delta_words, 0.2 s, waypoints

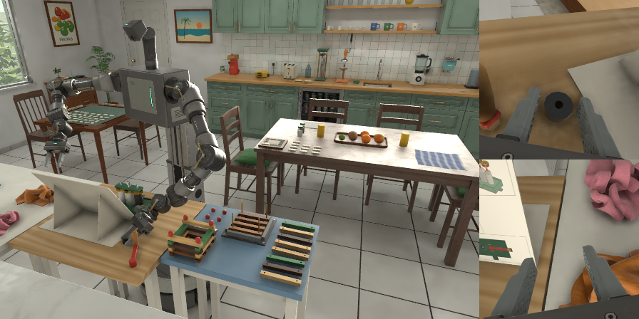R -945 672 1480, -3 70 -71, -100 0 4, 52. L -489 865 1122, -66 56 -49, -60 0 80, 41. Base. Camera 880, 0 40 92, 100 1 0

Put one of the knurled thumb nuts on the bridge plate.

R right 0 tipaway 0 L right 0 tipaway 0 close 40
